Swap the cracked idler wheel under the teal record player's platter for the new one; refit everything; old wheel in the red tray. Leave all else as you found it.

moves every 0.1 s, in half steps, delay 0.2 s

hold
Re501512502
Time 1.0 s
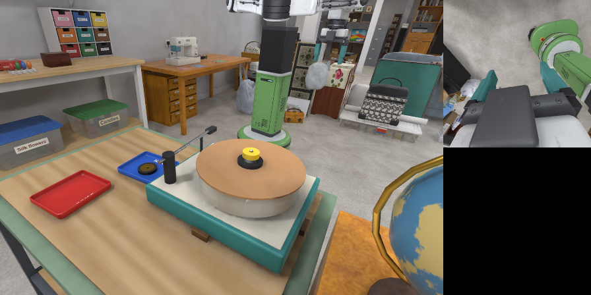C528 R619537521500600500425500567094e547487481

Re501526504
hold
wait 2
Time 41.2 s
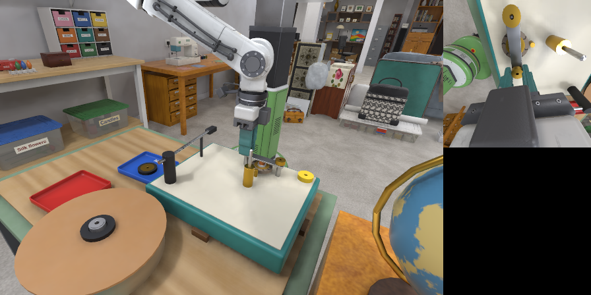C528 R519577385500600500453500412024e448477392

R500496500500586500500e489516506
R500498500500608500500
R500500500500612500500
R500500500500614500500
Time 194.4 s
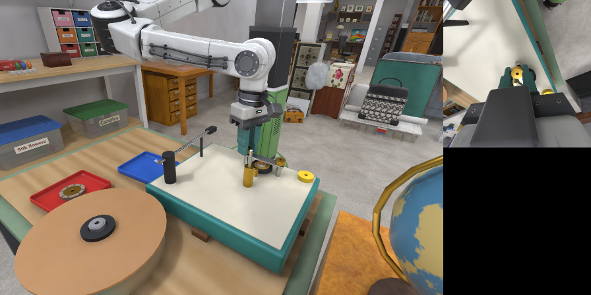C528 R519577384500600500595500532024e440510405

R499500503500612500500
R501500502500614500500
R501500502502614499500
R501500502502614499500e512554530
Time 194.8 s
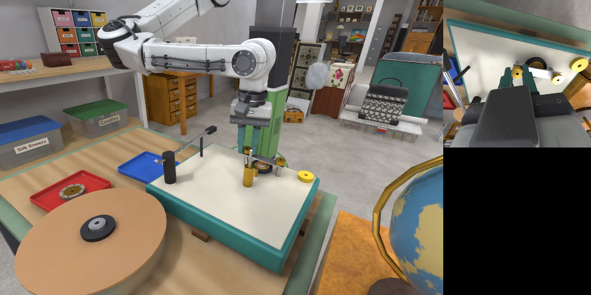C528 R519577384500600500588500452024e441520409

R501500502500612500500
R500500500500612500500
R500500500500614500500
R500500500500606500500
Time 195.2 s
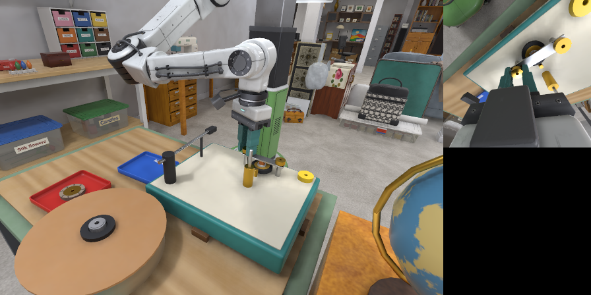C528 R519577385500600500525500403024e444531415

R500500500500568500500
hold
hold
R500500500499500498500
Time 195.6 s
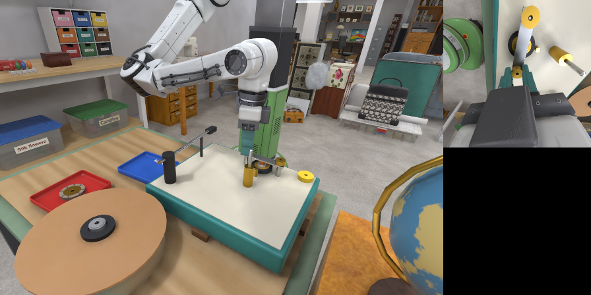C528 R519577385500600500475500403024e447537419

hold
R500500500500500500500
R500498500500500500510
hold
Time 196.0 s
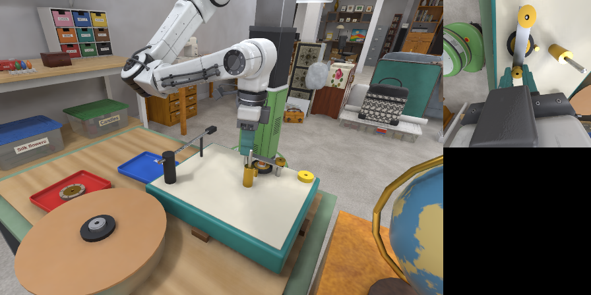C528 R519577385500600500475500403024e447537420

R500496500500476500500
R500496500500432500500
R500496500500398500500e474436460
R500498500500388500500e475422454
R500500500500388500500
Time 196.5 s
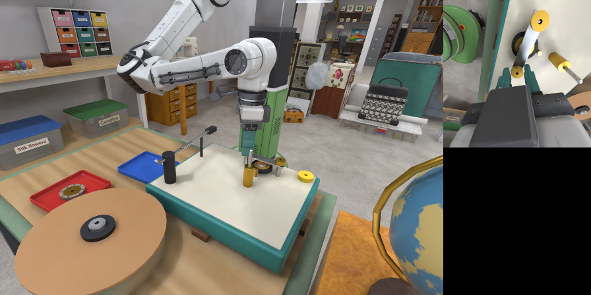C528 R519577385500600500516500401034e443531415

R501500502500388500500
R501500502500388500500
R500498500500388500500
R500498500500388500500
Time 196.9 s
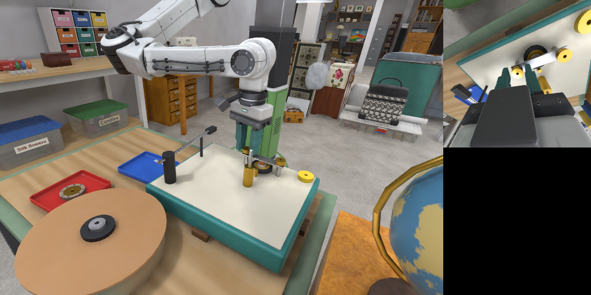C528 R519577385500600500583500444034e440518408

R500500500500388500500
R500500500500388500500e499462484
R500498500500388500500
R500498500500388500500
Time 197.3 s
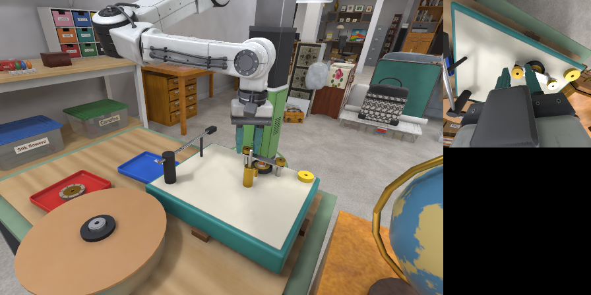C528 R519577385500600500598500522034e440508404

R500500500500386500500
R500500500500388500500
R501498502500388500500e505470488
R501498502502388499500
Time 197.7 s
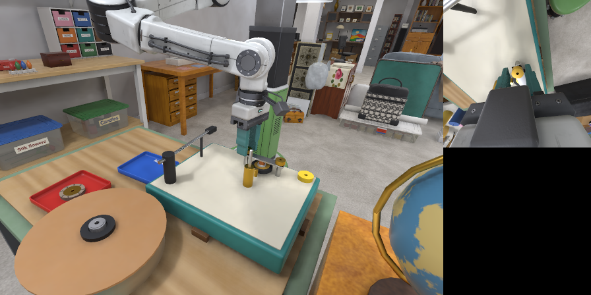C528 R519577384500600499542501591034e440500400

R500500500502386499500
R500500500500388500500
R500498500500388500500
R500498500500388500500e506476492
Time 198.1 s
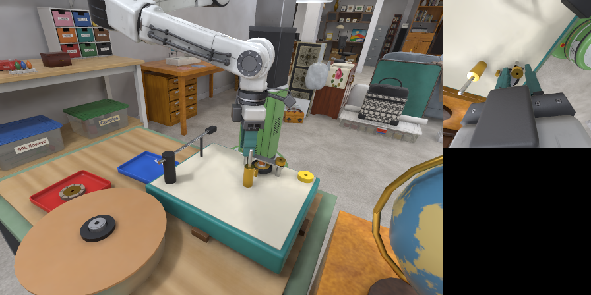C528 R519577385500600500472500596034e442493398

R500500500500388500500e501492497
R500500500500386500500
R501500502500386500500
R500498500500388500500
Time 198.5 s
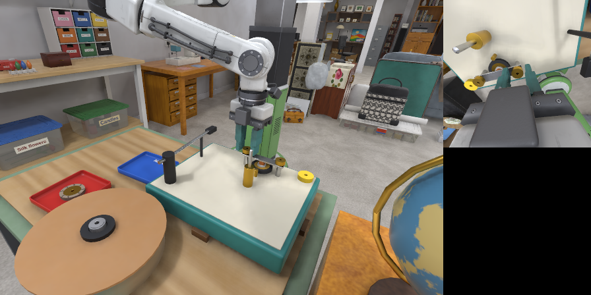C528 R519577385500600500411500546034e443489396

R500498500500388500500
R500500500500388500500
R500500500500388500500e509486495
R501500502500412500466
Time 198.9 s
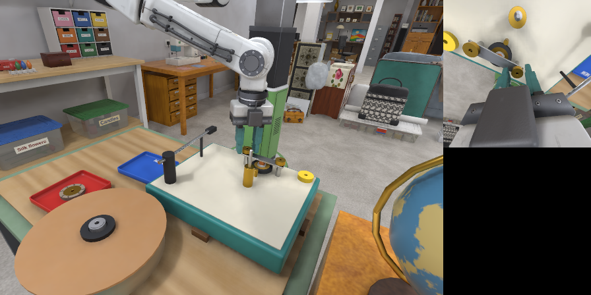C528 R519577384500600500410500457034e445484394

R500502500500454500500
R500502500500512500500
R500500500500568500500
R500498500500600500500
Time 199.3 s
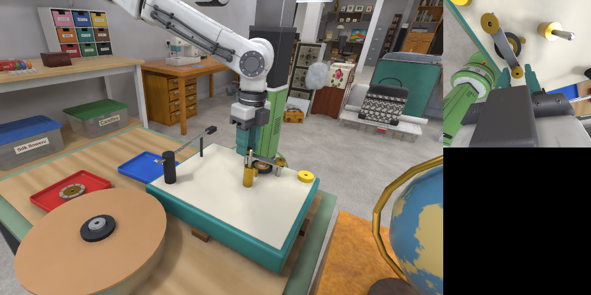C528 R519577385500600500418500442024e446483394

R500498500500612500500
R500498500500614500500
R500498500500614500500
R500498500500614500500
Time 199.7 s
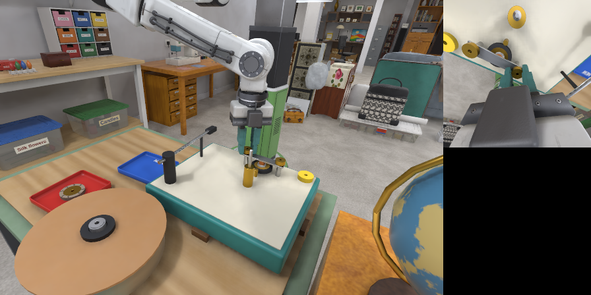C528 R519577385500600500402500518023e444487395

R500498500500612500500
R500498500500612500500e489534512
R500498500500614500500
R500498500500614500500
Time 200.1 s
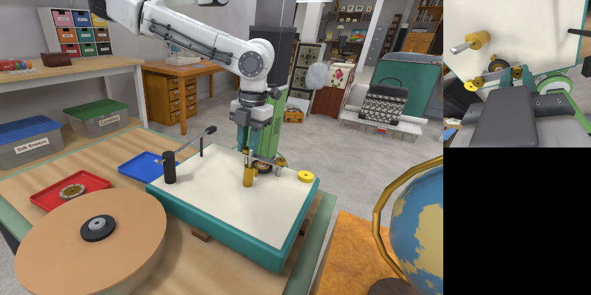C528 R519577385500600500438500578023e442493397

R500498500500614500500
R500498500500614500500
R500498500500614500500
R500498500500612500500e493544519
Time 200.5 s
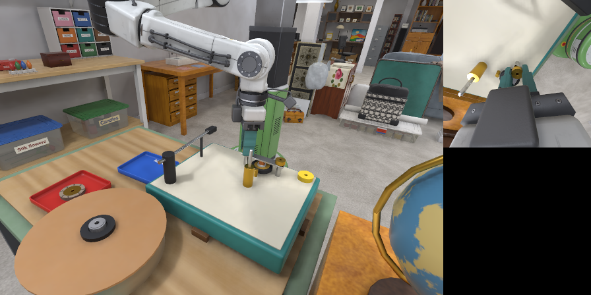C528 R519577385500600500515500599023e441500400

R500498500500612500500
R500498500500614500500
R500498500500614500500
R500498500500614500500
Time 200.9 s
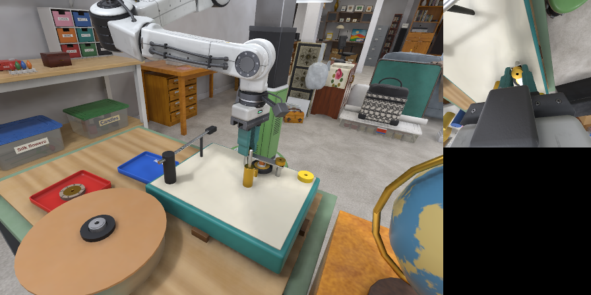C528 R519577385500600500588500548023e440508404

R500498500500612500500
R500498500500612500500
R500498500500614500500e504550526
R500498500500614500500
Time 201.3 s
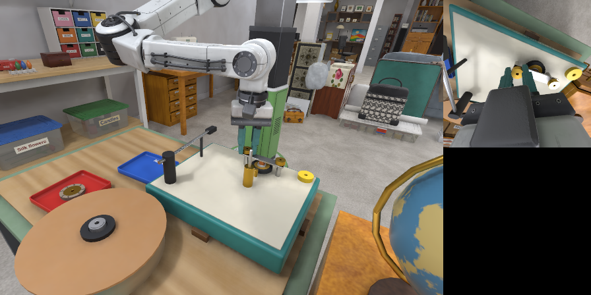C528 R519578385500600500598500478023e440517408

R500498500500614500500
R500498500500612500500
R500498500500612500500
R500498500500614500500e519556534
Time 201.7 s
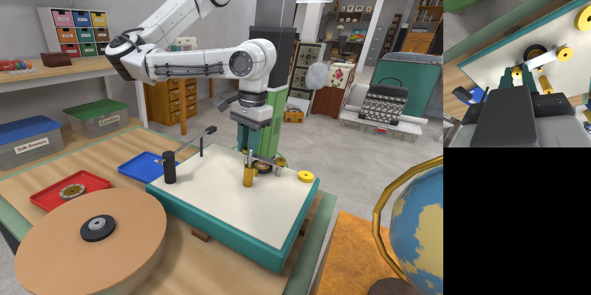C528 R519578385500600500551500414023e442527413

R500498500500614500500
R500498500500588500500
R500498500500544500500
hold
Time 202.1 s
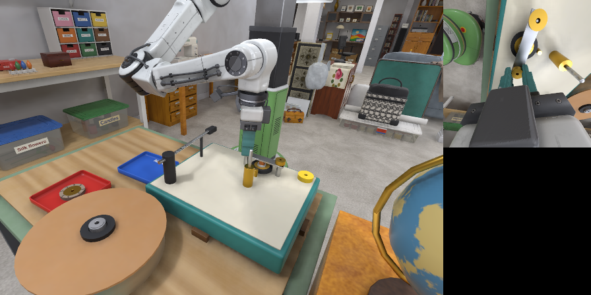C528 R519578385500600500474500403023e447538419

R500498500500502500500
hold
hold
R500498500500498500510
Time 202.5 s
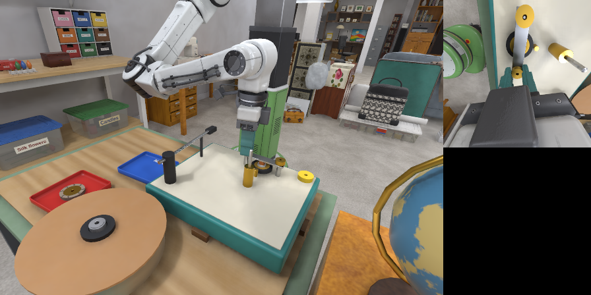C528 R519578385500600500471500404023e447538420

R500496500500490500500
R500496500500452500500
R500496500500412500500
R501498502500390500500e469426457
R501500502500386500500
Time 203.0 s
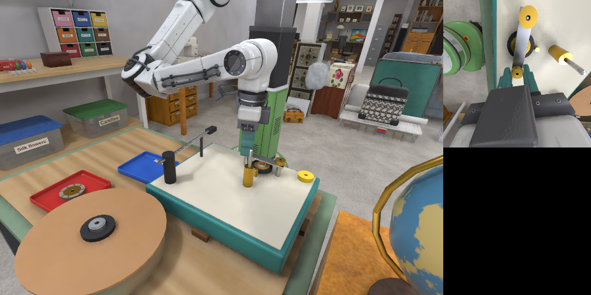C528 R519577384500600500493500400033e445534417

R500500500500386500500
R501500502502388499500
R500498500500388500500
R500498500500386500500
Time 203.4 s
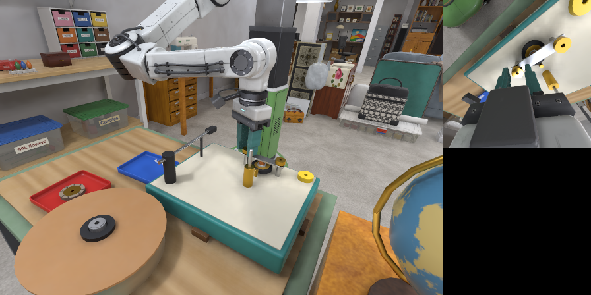C528 R519577385500600500568500427033e441520409

R500500500500386500500
R500500500502388499500
R500498500502388499500
R500498500499388498500
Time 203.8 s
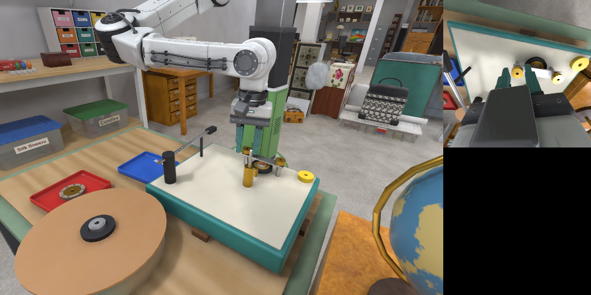C528 R519577385500600500600500500033e440510404

R501500502499386498500
R501500502500386500500
R500498500500388500500e506466486
R500498500500388500500
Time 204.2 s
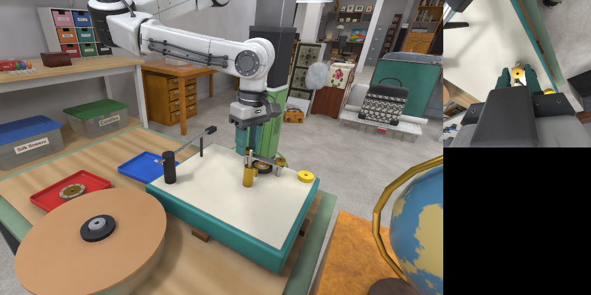C528 R519577385500600500568500573033e440501401

R500500500500386500500
R502498499500386500500
R500498500500388500500
R500500500500388500500e506476492
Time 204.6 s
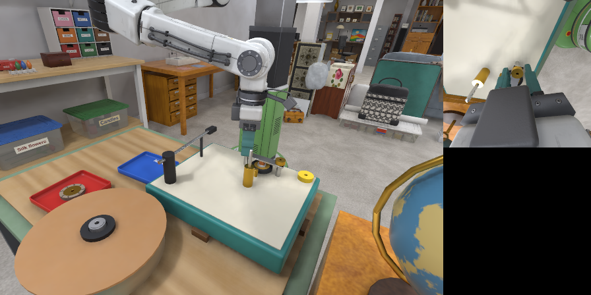C528 R519577385500600500493500600033e442494398

R501500502500386500500e503492497
R500500500500386500500
R500498500500386500500
R500498500500388500500e506480494
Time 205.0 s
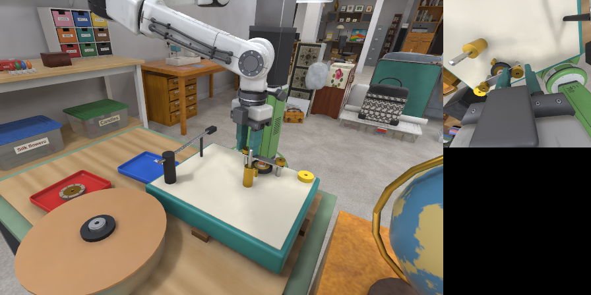C528 R519577385500600500417500555033e443490396

R500500500500388500500
R501500502500388500500
R500498500501386502500
R500498500500394500467
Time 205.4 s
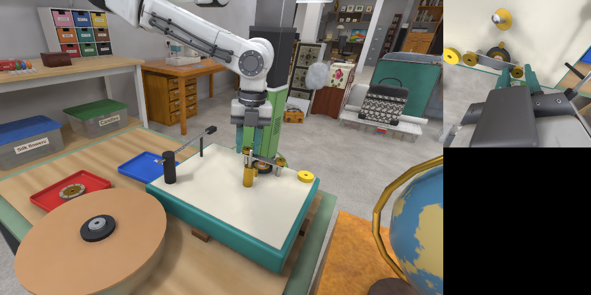C528 R519577385501600500401500487033e444485395

R500502500500432500500
R500502500500482500500
R500502500500540500500
R500500500500588500500
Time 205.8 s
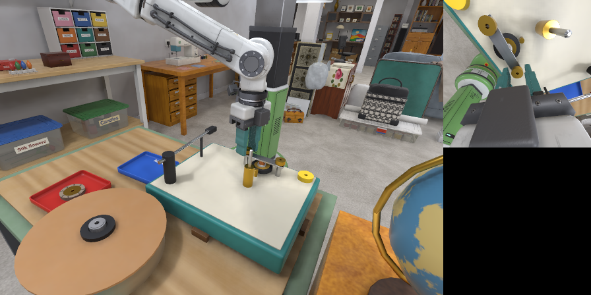C528 R519577385500600500426500433025e446482394

R500500500500610500500
R500500500500614500500e489532510
R500500500500614500500
R500500500500614500500
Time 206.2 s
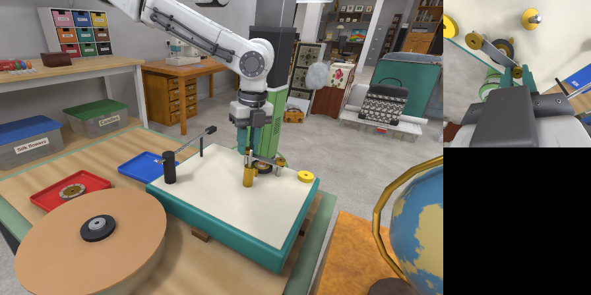C528 R519577385500600500401500488023e444486395

R500500500500612500500
R500500500500612500500
R500500500500614500500
R500500500500614500500
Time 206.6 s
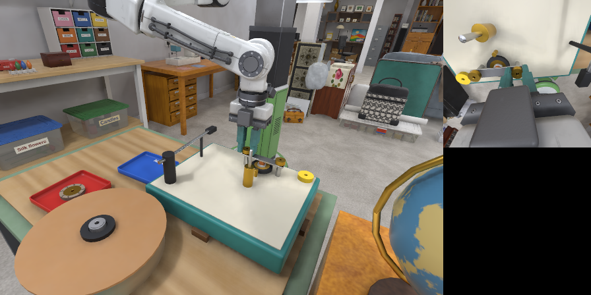C528 R519577385500600500430500572023e442492397

R500500500500614500500e490540516
R500500500500614500500
R500500500500614500500
R500500500500612500500
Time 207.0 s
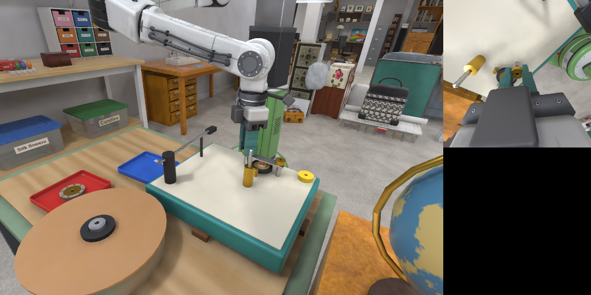C528 R519577385500600500495500600023e441499400

R500500500499612498500
R500500500499614498500
R500500500500614500500
R500500500500614500500e500546521
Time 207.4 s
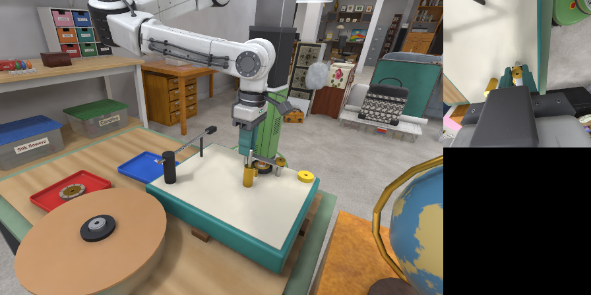C528 R519577385500600500569500572023e440507403

R500500500500614500500
R500500500500612500500
R500500500500612500500
R500500500500614500500
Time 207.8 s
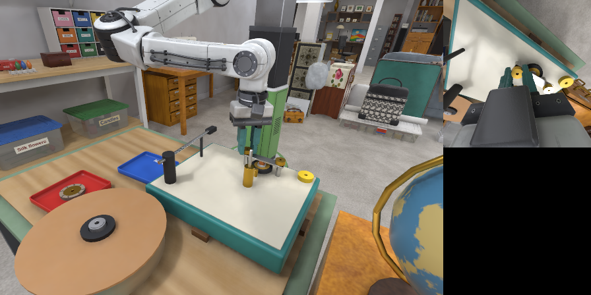C528 R519577385500600500600500498023e440516407

R500500500500614500500
R500500500500614500500e512556530
R500500500500614500500
R500500500500612500500
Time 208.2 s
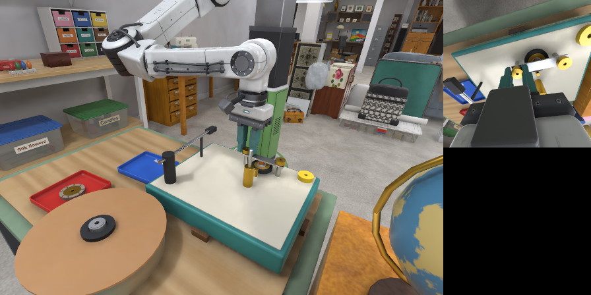C528 R519577385500600500559500419023e442526413

R500500500500612500500
R498500501500606500500
R498500501500568500500
R498500501500526500500
